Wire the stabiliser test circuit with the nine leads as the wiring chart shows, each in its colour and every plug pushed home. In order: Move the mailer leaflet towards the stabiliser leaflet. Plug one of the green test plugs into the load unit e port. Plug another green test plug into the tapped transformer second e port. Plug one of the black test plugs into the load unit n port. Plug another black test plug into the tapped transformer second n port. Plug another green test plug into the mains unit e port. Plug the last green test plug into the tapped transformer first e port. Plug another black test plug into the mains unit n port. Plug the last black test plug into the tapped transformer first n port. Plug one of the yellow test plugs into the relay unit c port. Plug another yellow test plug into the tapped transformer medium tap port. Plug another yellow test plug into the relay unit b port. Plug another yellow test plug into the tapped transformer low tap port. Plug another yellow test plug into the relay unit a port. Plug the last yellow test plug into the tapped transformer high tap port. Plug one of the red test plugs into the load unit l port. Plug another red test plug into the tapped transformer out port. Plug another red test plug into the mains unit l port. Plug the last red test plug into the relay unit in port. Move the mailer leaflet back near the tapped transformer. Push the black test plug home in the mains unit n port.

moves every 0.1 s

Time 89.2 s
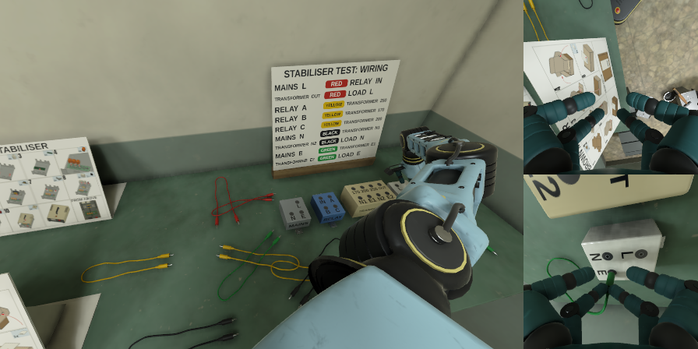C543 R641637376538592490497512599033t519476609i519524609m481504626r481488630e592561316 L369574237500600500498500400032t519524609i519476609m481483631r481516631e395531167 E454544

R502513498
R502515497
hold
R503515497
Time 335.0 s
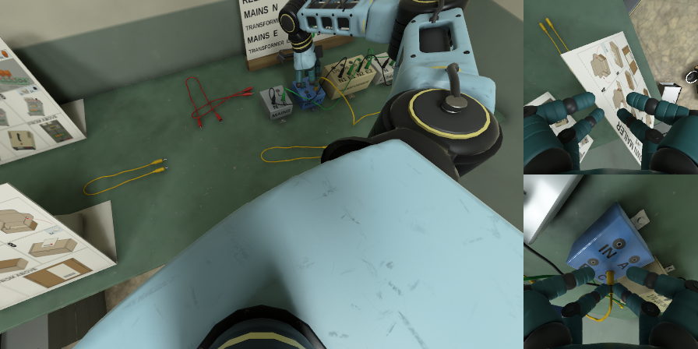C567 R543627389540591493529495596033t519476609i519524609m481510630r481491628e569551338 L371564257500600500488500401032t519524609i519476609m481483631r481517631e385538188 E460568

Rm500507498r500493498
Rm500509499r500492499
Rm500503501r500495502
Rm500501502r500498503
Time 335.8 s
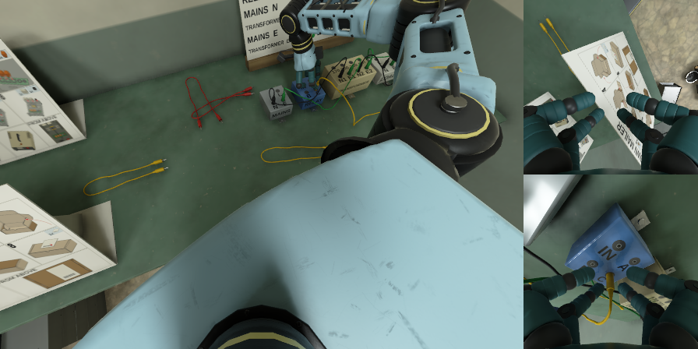C568 R543628388539592493529495596033t519476609i519524609m481517631r481483631e569551338 L371564256500600500488500401032t519524609i519476609m481483631r481517631e385538187 E460568

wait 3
R500499498
R499499498
hold
hold
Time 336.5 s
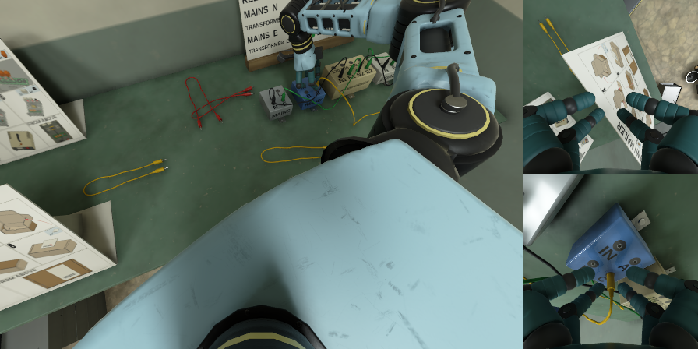C568 R542628388539592493529495596033t519476609i519524609m481517631r481483631e569551338 L371564256500600500488500401032t519524609i519476609m481483631r481517631e385538187 E460568

hold
hold
R503482496501491504500
R506464494502482508500
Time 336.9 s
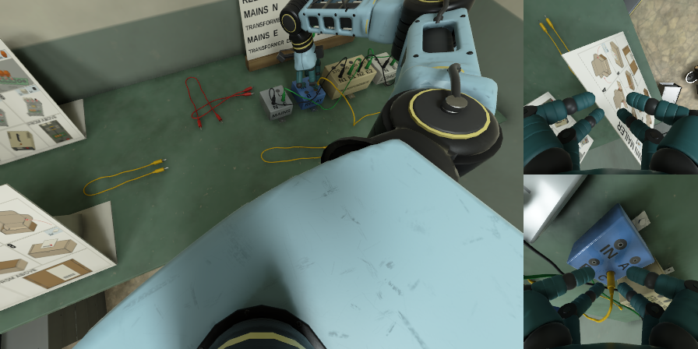C568 R543626387538592495525495597033t519476609i519524609m481517631r481483631e570551337 L371564256500600500488500401032t519524609i519476609m481483631r481517631e385538187 E460568

R514455490502470514500
R522457486500462518500
R529468484498457520500
R533478483496454521500
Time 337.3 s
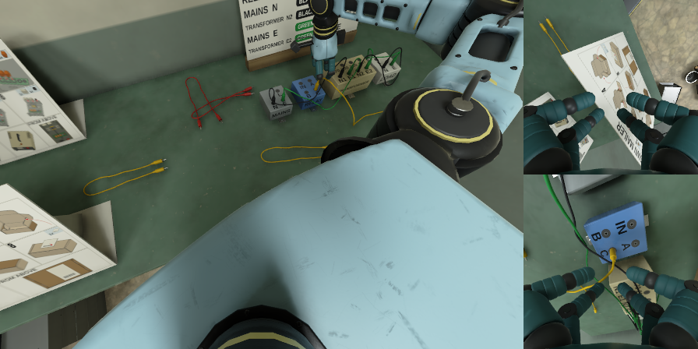C568 R548614384519598506486496599033t519476609i519524609m481517631r481483631e587546327 L371564256501600500488500401032t519524609i519476609m481483631r481517631e385538187 E460568

R535487484494453520500
R535492485491453520500e530500463 Le500500500
R535494487489453519500
R535495488486453518500
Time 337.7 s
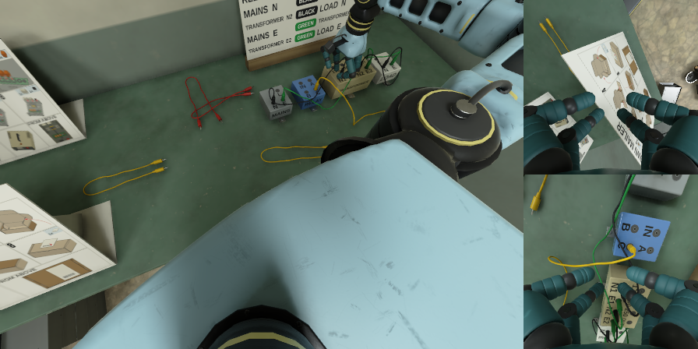C568 R559611380496600500440497580033t519476609i519524609m481517631r481483631e598545314 L371564257500600500488500401032t519524609i519476609m481483631r481517631e385538187 E460568

R534496490484453516500
R533496492483453513500
R531497493482453511500
R530497494480453509500
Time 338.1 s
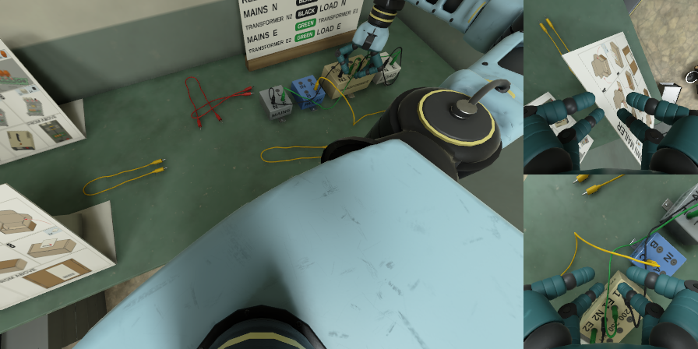C568 R569610377487596476409498540033t519476609i519524609m481517631r481483631e597545316 L371564257500600500488500401032t519524609i519476609m481483631r481517631e385538187 E460568

R528497495479453506500
R526496496478453503500
R525497497478453499500
R524497498478453497500
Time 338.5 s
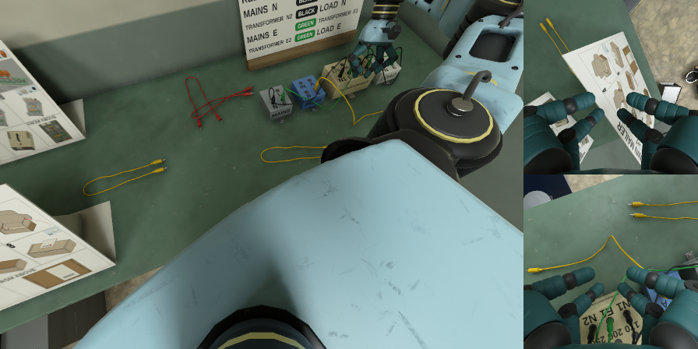C568 R578609376502587452400497491033t519476609i519524609m481517631r481483631e587546326 L371564257500600500488500401032t519524609i519476609m481483631r481517631e385538187 E460568

R523497498478453493500e464505528
R522497498479453491500e471503520
R522497498481453488500e482501511
R522497497482452486500e493501504
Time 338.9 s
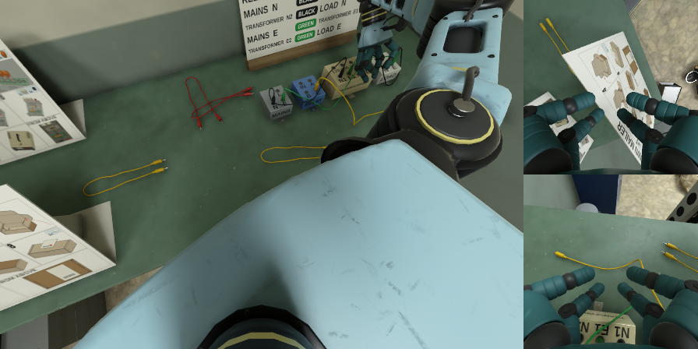C568 R586608375536574443417498444033t519476609i519524609m481517631r481483631e579548333 L371564256500600500488500401032t519524609i519476609m481483631r481517631e385538187 E460568

R523498497484452483500e503500498
R524498496486452482500
R525499495489453480500
R527500493491454480500
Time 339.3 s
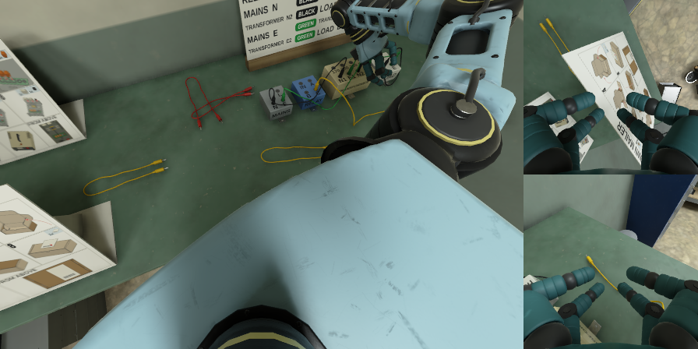C568 R595608375575555463456500410033t519476609i519524609m481517631r481483631e582548331 L371564256500600500488500401032t519524609i519476609m481483631r481517631e385538187 E460568

R533502490493454479500
R538507487496455479500
R538525486498460482500
R534543487500467485500
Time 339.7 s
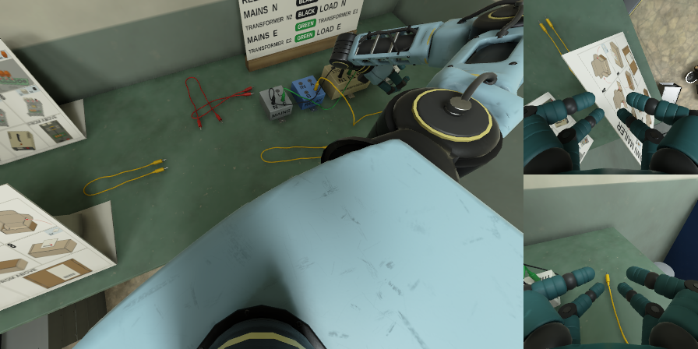C568 R607611373594535501501500400033t519476609i519524609m481517631r481483631e592548322 L371564257500600500488500401032t519524609i519476609m481483631r481517631e385538187 E460568

R523553491500478490500
R513551495500487494500
R506536497500494498500
hold
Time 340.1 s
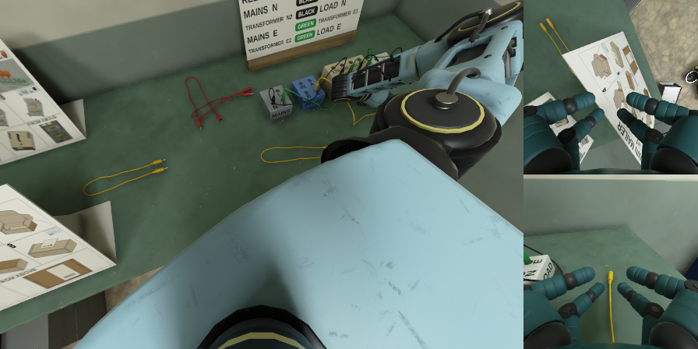C568 R612626371595528516517499401033t519476609i519524609m481517631r481483631e590551324 L371564257500600500488500401032t519524609i519476609m481483631r481517631e385538187 E460568

hold
R501502497
hold
R500500499
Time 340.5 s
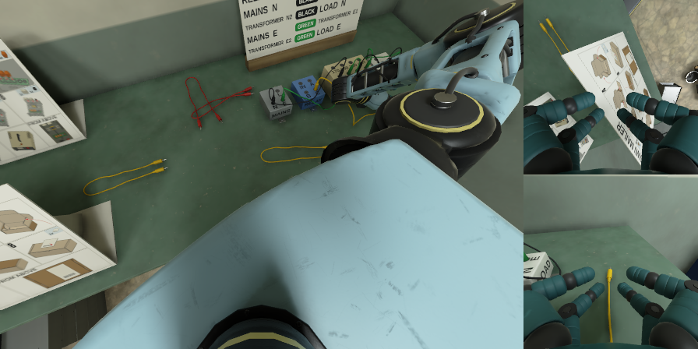C568 R612627371594528516517500401033t519476609i519524609m481517631r481483631e589551325 L371564257500600500488500401032t519524609i519476609m481483631r481517631e385538187 E460568

hold
hold
R500499500
hold
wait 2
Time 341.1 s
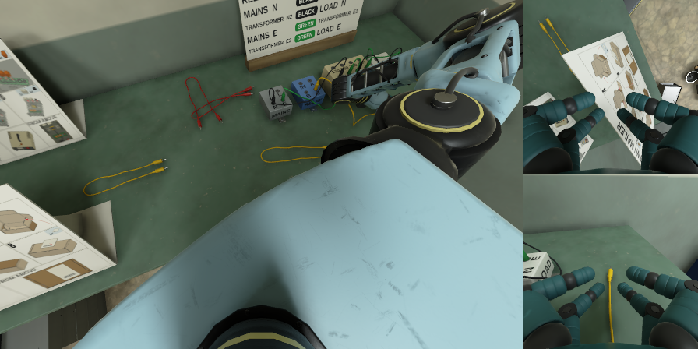C568 R612627371594529516517500401033t519476609i519524609m481517631r481483631e589551325 L371564257500600500488500401032t519524609i519476609m481483631r481517631e385538187 E460568

R514509503500502500500
R529518506500504500500
R538526508501505500500
R537528508501505501500
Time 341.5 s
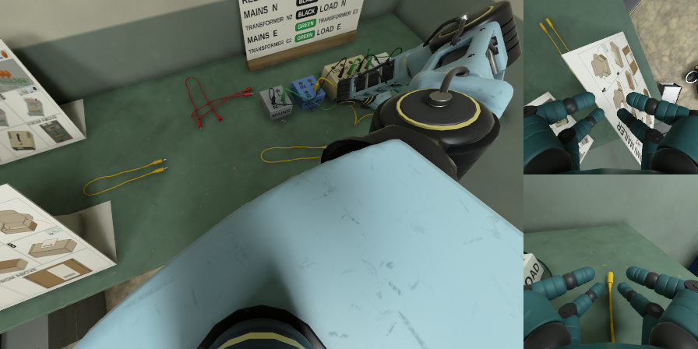C568 R619632373595528513513499401033t519476609i519524609m481517631r481483631e586553327 L371564257500600500488500401032t519524609i519476609m481483631r481517631e385538187 E460568

R526525506
R514521502
R505514500
hold
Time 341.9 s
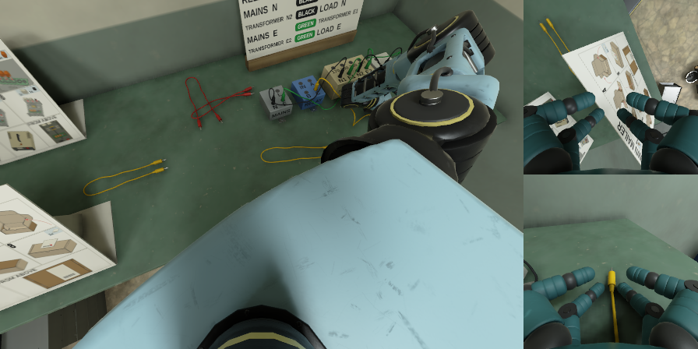C568 R625639374595529510510500401033t519476609i519524609m481517631r481483631e581558330 L371564257500600500488500401032t519524609i519476609m481483631r481517631e385538187 E460568

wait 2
Rm500499500
hold
Rm500492500r500507500
Rm500483493r500517493
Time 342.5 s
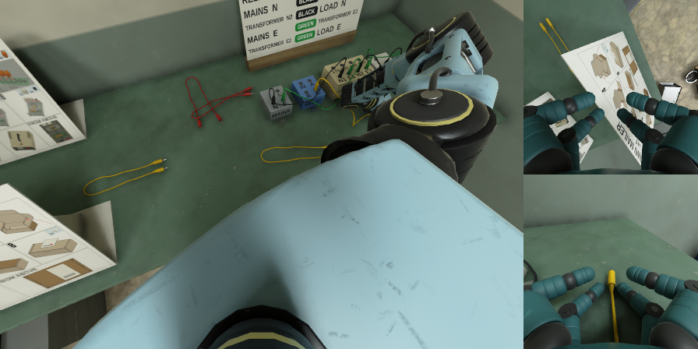C567 R625640375595529510511500401033t519476609i519524609m481516631r481483631e581558330 L371564257500600500488500401032t519524609i519476609m481483631r481517631e385538187 E460568

hold
Rm500490495r500509496
Rm497495498r499506498
R500500499m497495498r498506498
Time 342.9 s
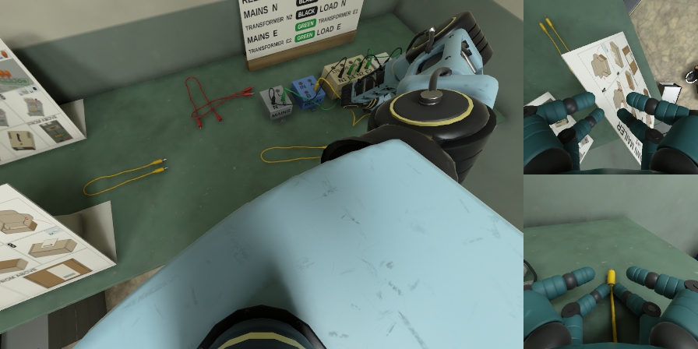C568 R625640375595529510511500401033t519476609i519524609m481509629r481491629e581558330 L371564257500600500488500401032t519524609i519476609m481483631r481517631e385538187 E460568

Rm497496499r498506498
hold
hold
hold
R500499499
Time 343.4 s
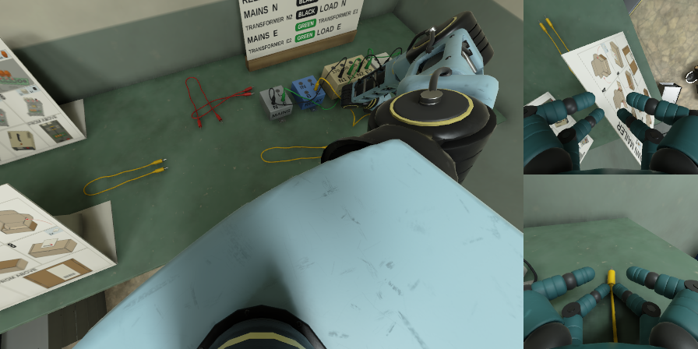C568 R625640375595529510511500401033t519476609i519524609m481510629r481491629e581558330 L371564257500600500488500401032t519524609i519476609m481483631r481517631e385538187 E460568

hold
R499499499
hold
hold
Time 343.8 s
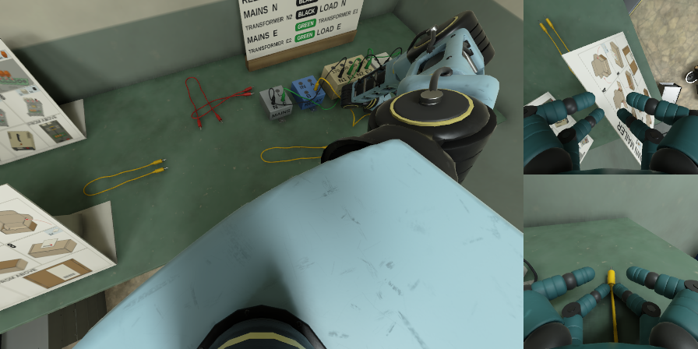C568 R625640375595529510511500401033t519476609i519524609m481510630r481491629e581558330 L371564257500600500488500401032t519524609i519476609m481483631r481517631e385538187 E460568

Rm500493497
R500499499m500491496
Rm500489496
Rm500490496r500510495
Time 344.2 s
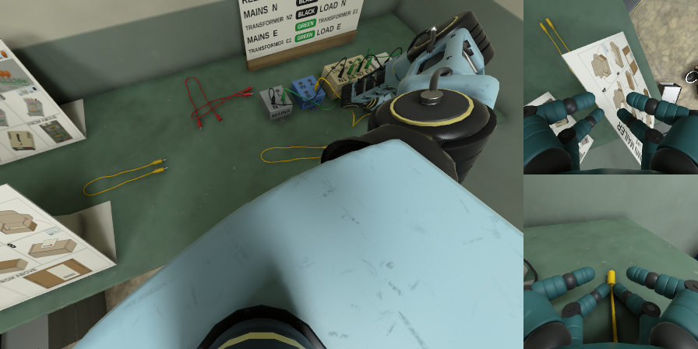C568 R625640375595529510511500401033t519476609i519524609m481509629r481491629e581558330 L371564257500600500488500401032t519524609i519476609m481483631r481517631e385538187 E460568

Rm500485492r500515492
Rr500516492
hold
Rr500515492
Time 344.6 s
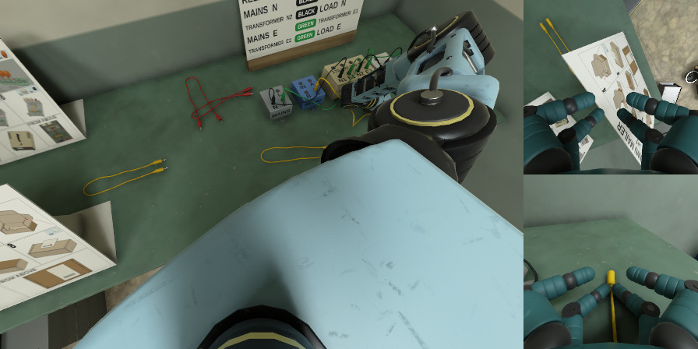C568 R625639375595529510511500401033t519476609i519524609m481509629r481492629e581558330 L371564257500600500488500401032t519524609i519476609m481483631r481517631e385538187 E460568

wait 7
R500499498
hold
hold
hold
R501487499500505503500
R502473500500511506500
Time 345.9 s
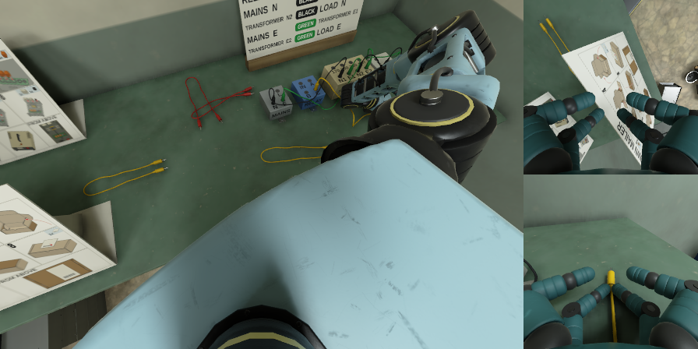C568 R625639374595530510510500400033t519476609i519524609m481509629r481492629e582557329 L371564257500600500488500401032t519524609i519476609m481483631r481517631e385538187 E460568

R502454500501521511500
R501441499501529515500
R500432497503535519500
R498430495505539521500
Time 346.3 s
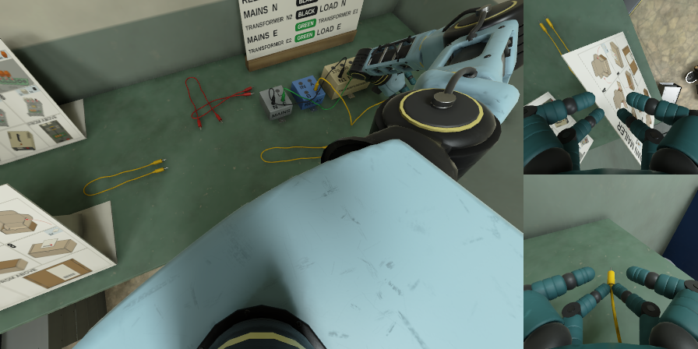C568 R625623374589543485483501401033t519476609i519524609m481509629r481492629e589550325 L371564257500600500488500401032t519524609i519476609m481483631r481517631e385538187 E460568

R494434492508541521500
R490440489510543521500
R485449486512544520500
R481460484514544519500
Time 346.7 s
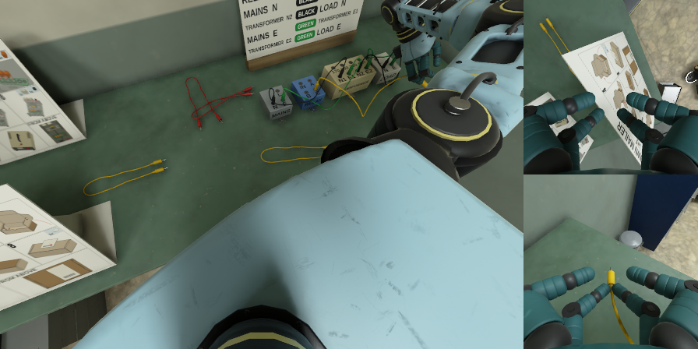C568 R622604371562565456441502419033t519476609i519524609m481509629r481492629e592547322 L371564257500600500488500401032t519524609i519476609m481483631r481517631e385538187 E460568

R476473482516543516500e507491492 Le501500501
R472483481517542513500e512489486 Le501500501
R468491482519542511500
R464495484520543509500
